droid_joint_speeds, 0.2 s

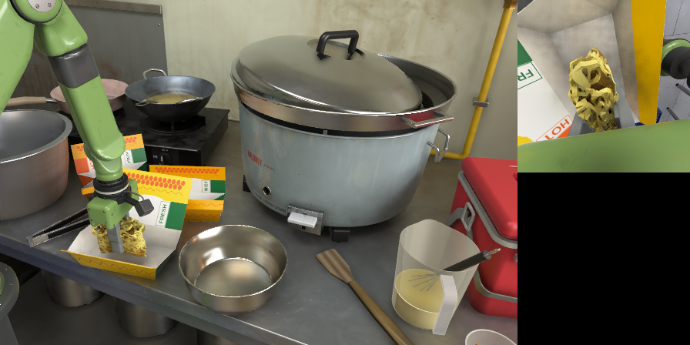R joints -34 36 133 -3 13 66, 244 164 37, 0 0 -100, -59 -81 0, 22. Camera 240 -570 605, 34 81 -49, 93 -37 2

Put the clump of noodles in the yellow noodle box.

[0.00, 0.31, -0.03, 0.10, -0.32, 0.06, 0.79]
